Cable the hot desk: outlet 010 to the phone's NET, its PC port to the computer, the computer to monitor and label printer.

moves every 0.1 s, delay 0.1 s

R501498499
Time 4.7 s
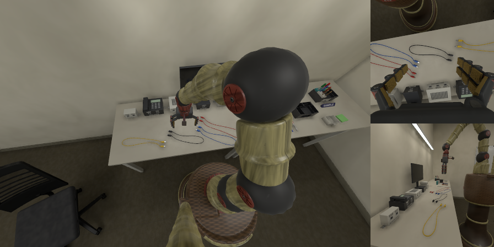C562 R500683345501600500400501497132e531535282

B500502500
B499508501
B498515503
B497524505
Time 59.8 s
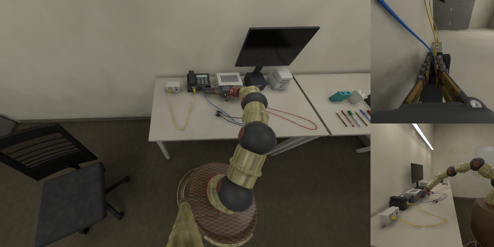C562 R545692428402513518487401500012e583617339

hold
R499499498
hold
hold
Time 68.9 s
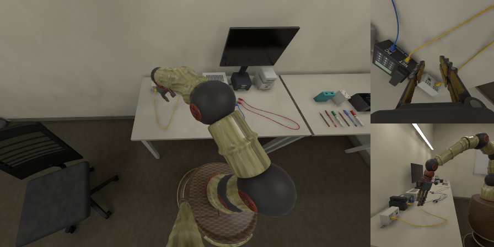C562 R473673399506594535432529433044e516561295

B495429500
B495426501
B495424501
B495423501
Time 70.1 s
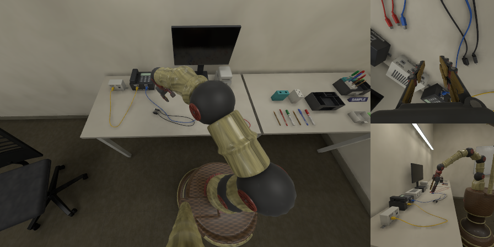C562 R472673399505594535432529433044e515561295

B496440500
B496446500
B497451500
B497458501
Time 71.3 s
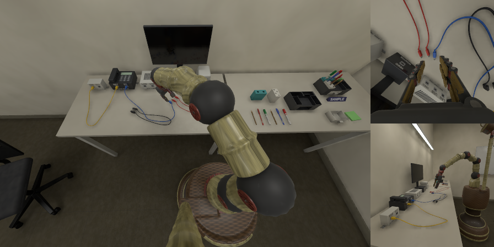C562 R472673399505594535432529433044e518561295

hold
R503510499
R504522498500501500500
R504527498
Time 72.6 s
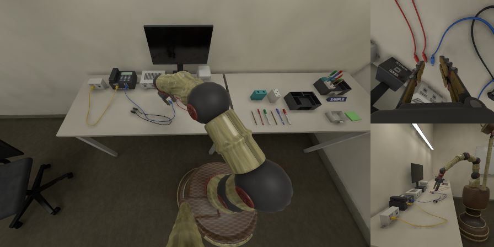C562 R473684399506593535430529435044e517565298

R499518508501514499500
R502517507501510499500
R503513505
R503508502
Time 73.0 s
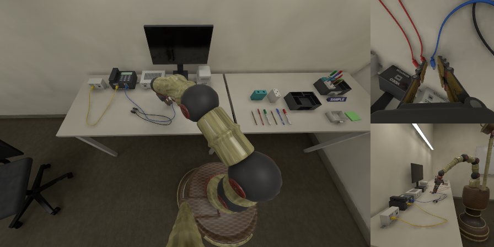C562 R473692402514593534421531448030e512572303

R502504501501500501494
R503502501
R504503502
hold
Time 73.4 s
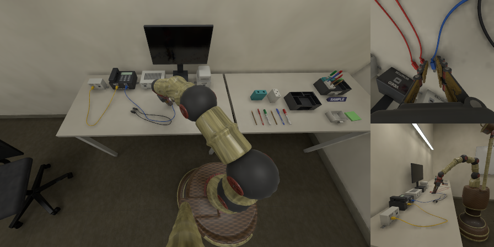C562 R473695403514593535420531449024e512573304

hold
R502502500500500499476
hold
hold
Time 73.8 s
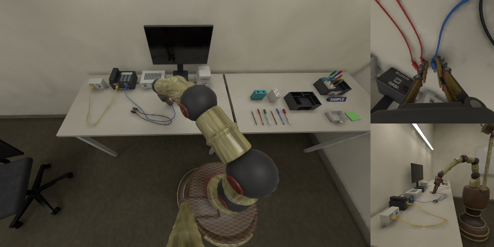C562 R474695404514593534420531449021e512574305

hold
hold
hold
hold
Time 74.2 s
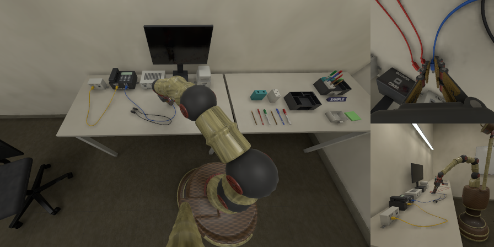C562 R474695404515593535420532449013e512574305

hold
hold
hold
R500492499
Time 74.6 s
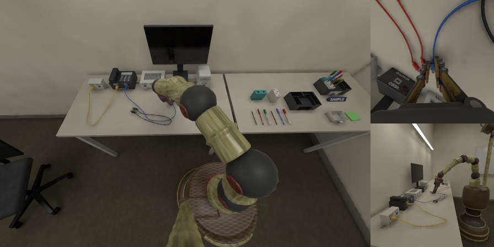C562 R474695404515593535420532449012e512574305

R500483499499500501500
R496474500497502505500
R492472499493505510500
R483476501488508516500
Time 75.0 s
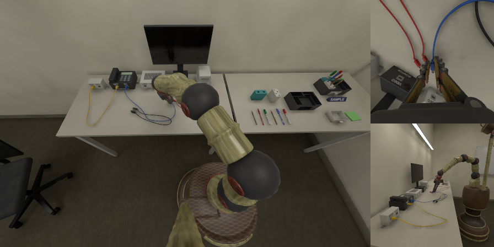C562 R473689404512594532418527449012e513571304

R474481504486510521500
R468489506485511524500
R465495506486511525500
R464498506487511526500
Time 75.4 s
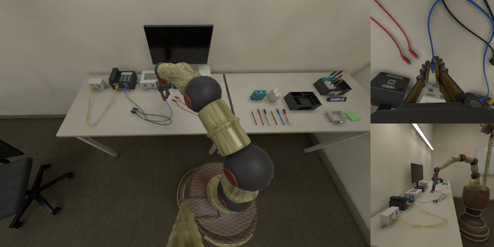C562 R462683406488598514409494460012e515570309

R463499506488511526500
R463499506489510527500
R464499507491510528500
R464499507492510528500
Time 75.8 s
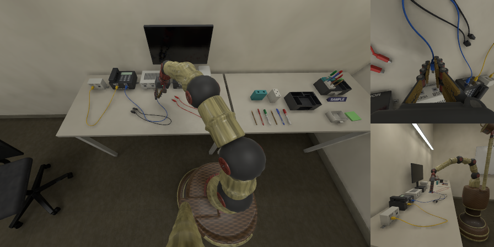C562 R447684408456590502412458477012e517576317

R464500507493510528500
R463500508494510529500
R465501509495510530500
R468503513497510530500
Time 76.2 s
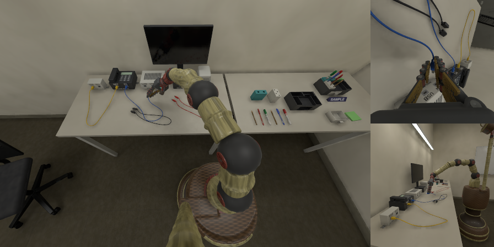C562 R432684412426567503433426494012e518586322

R473507517498510529500
R483510520500509526500
R494510521501508522500
R500506520501505514500
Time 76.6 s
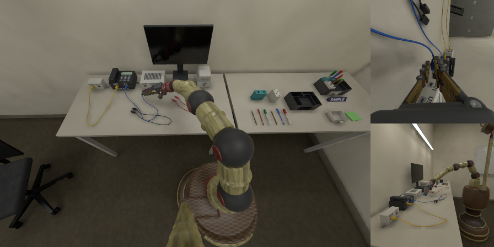C562 R422688419408537512463407502012e518602327

R501503517500503507500
R501499511
hold
hold
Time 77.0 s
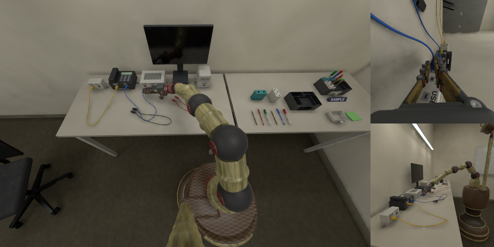C562 R422690425405528515472404503012e518612330

Re499512501
hold
hold
hold
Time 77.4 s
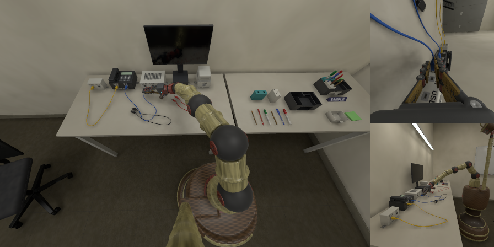C562 R422690425405528515472404503012e518613330

R501500504501500501500
R501502509502500502500
R501504513502501503500
R501504514501501503500
R501501511
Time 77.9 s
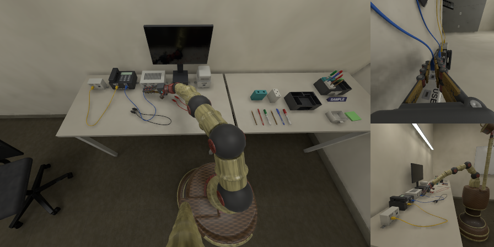C562 R422691428405526516474403502012e518617332

R502499508
R501497505
R501497504
R501497505
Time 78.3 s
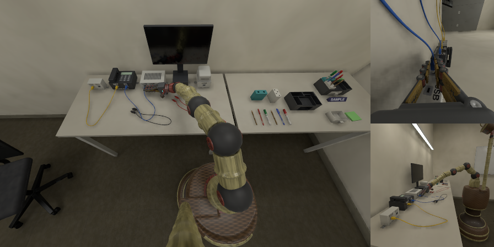C562 R422692432404525516475403502012e518621335

R501498505
hold
hold
hold
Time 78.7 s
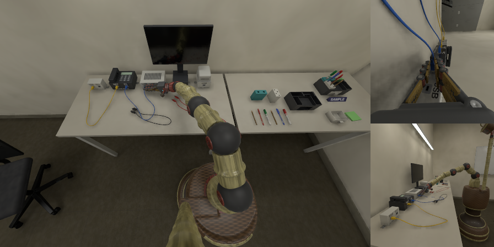C562 R422692434404524516476403501012e518622336

hold
R500499503500501501500
R500499507500502501500
R500499509
R499498511500503499500
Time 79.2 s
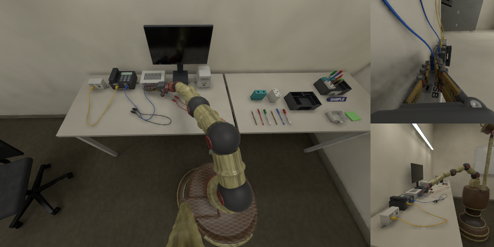C562 R422692435404523516477403501012e518623337

R499498511
R499499509
hold
hold
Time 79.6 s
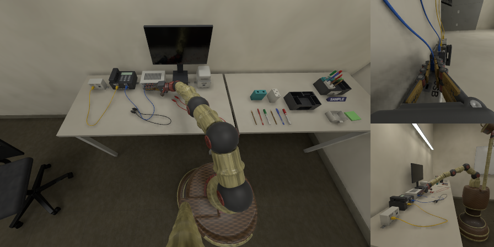C561 R421692438404524516476403501012e517625339

hold
R499499506500502500500
R500499503500501499500
R500498500
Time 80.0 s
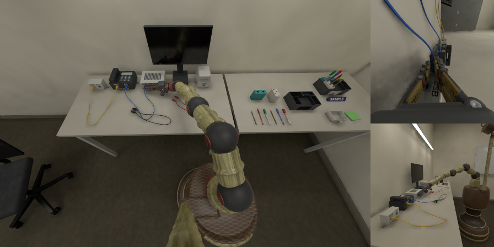C561 R421692438404523516477403501012e517626340

R500498498500501499510
hold
hold
hold
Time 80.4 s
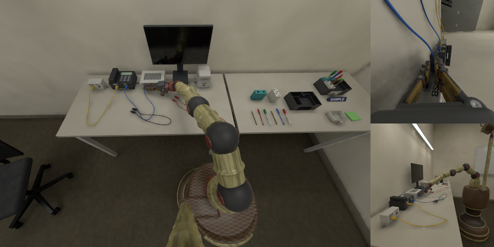C562 R422692436404524515476403501012e518624338

hold
hold
hold
R502497498
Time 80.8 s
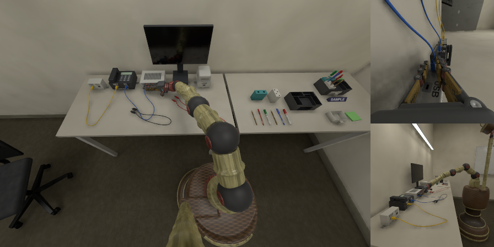C562 R422692436404524516476403501022e518623337

hold
hold
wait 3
R501497498
hold
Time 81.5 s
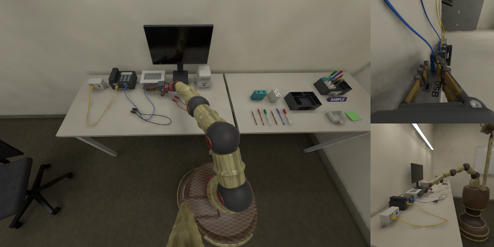C562 R422692436404524516476403501022e518623337

hold
R501497499
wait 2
R510490496
R518481493500499499500e510489496
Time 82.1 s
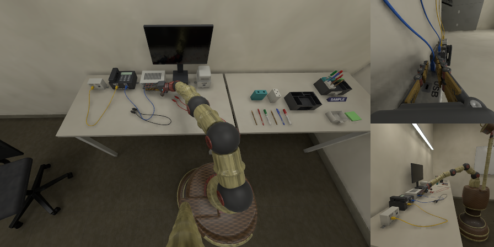C562 R422692435404524516476403501022e518623337

R520471490501495493500
R515469487501491485500
R514471485501487479500
R519477482502486476522
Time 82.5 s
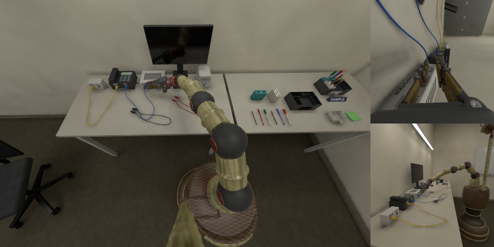C562 R429682432407536509464407498022e521612334

R527485481504485475500
R531491480505485475500
R533496480507484476500
R533498480508484476500
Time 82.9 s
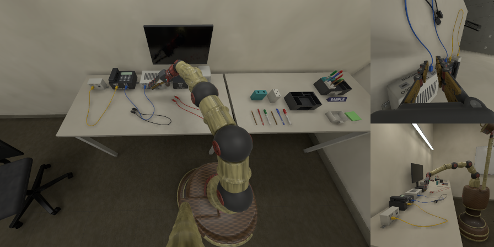C562 R439677424423564495437424483023e522597333

R534499479509485477500
R534498480511485477500
R534498480512484478500
R533498481513484479500
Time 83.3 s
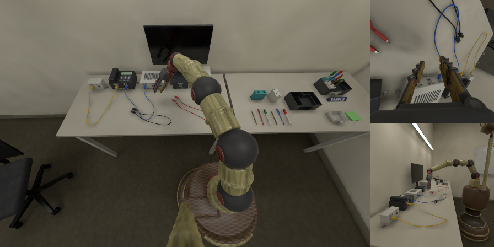C562 R452677417448585492424450459044e521587328

R533499481514485480500
R533498481516485480500
R533497481517484481500
R533497482517484482500
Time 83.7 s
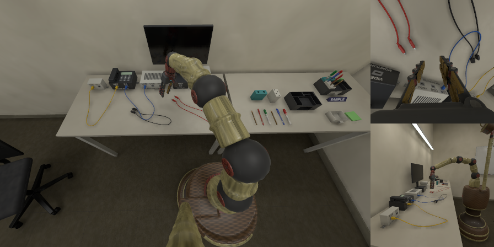C562 R465677410473596502425481436044e521576317

R533499483518484484500
R532500483518485485500
R528503486517486487500
R522507491515488489500
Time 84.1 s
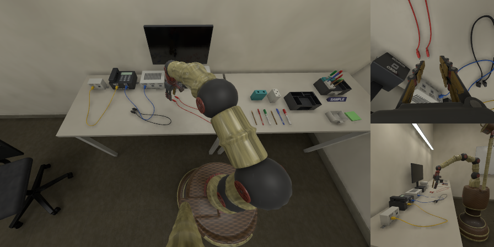C562 R478677404491597523440513421044e524566302

R513512497510492493500
R506513501505496497500
R502508502502499499500
hold
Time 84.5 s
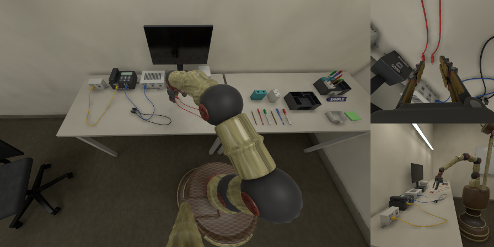C562 R482682403496594534450527418044e525565296

hold
hold
hold
R500505501501504500483
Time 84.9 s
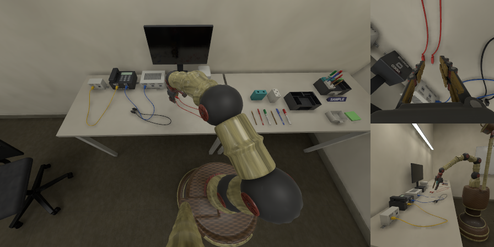C562 R482682403496594534450528418044e525565296

R498513504501508499500
R497520506502512499500
R497521507502513499500
R499519506502510499500
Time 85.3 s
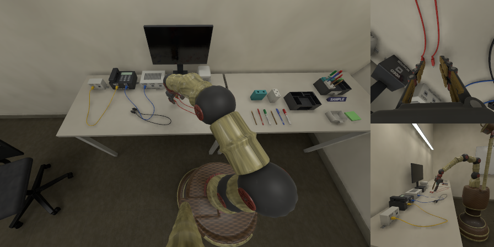C562 R481688405502593536441530425042e522569299

R500514505501505499500
R501509503
R502505501500500500495
R502501501
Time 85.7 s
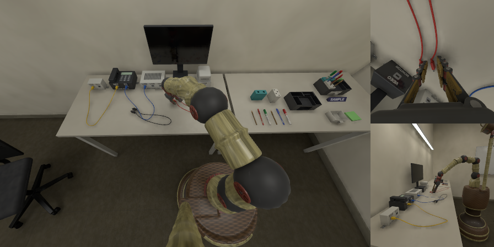C562 R481695407505593536436531430026e519574302

R502499501
R502498501
hold
hold
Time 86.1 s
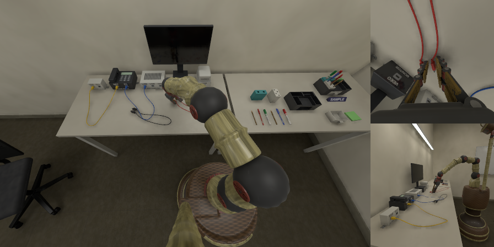C562 R482695408505593536436531429022e519574303

R501498499501500500478
hold
hold
hold
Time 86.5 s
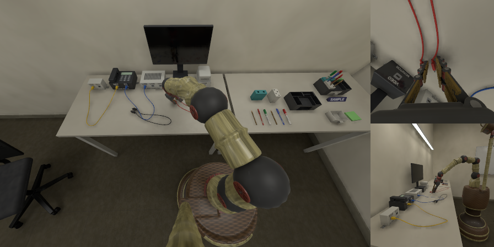C562 R482695408505593537436531430022e519574303

hold
hold
hold
hold
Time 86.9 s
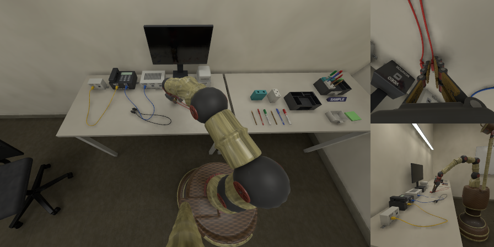C562 R482695408505593537436531430009e519574303

hold
hold
hold
hold
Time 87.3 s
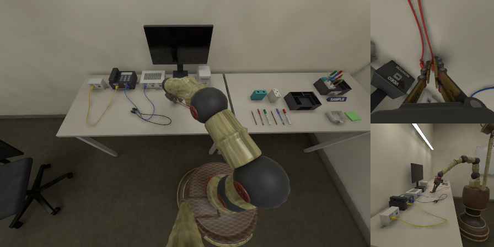C562 R482695408505593537436531430008e519574303

R500490499
R500482499499501501500
R498475500496503504500
R495476500491506507500
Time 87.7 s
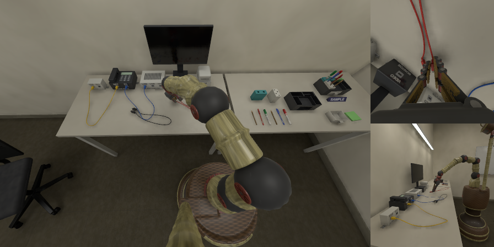C562 R481691408505593536435530430008e520573302

R488480501486510512500
R481483502483513515500
R477489502482514518500
R474493502482514519500
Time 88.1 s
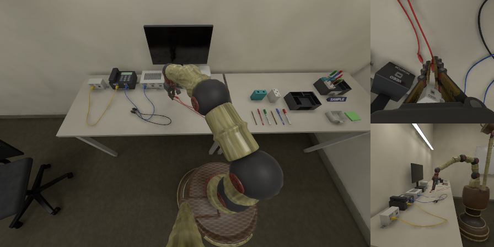C562 R476683409493598518422506437008e520571307

R473498503483514521500
R473500503484514522500
R473502504486514523500
R472501504487514524500
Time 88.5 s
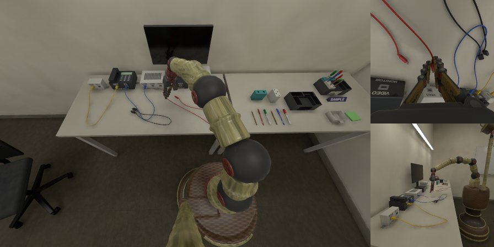C562 R465683410468595499415471456008e521576317

R473501504488513524500
R473501504489513525500
R473501504491513526500
R473502505492514527500
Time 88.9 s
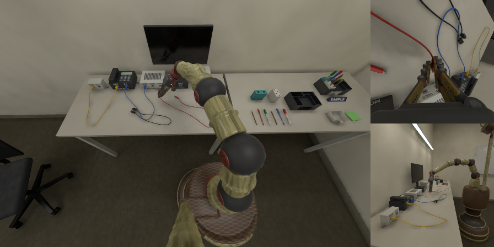C562 R453684412439579494424439479008e524584324

R473502507493514527500
R475504509495513527500
R479507512497513527500
R485509515498513527500
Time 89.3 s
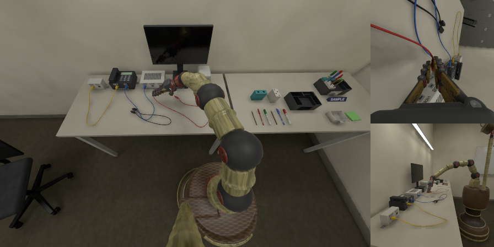C562 R442686415414552501448414496008e526593327

R492509517500512525500
R498508517501510521500
R501505517501507513500
R501503516500503506500
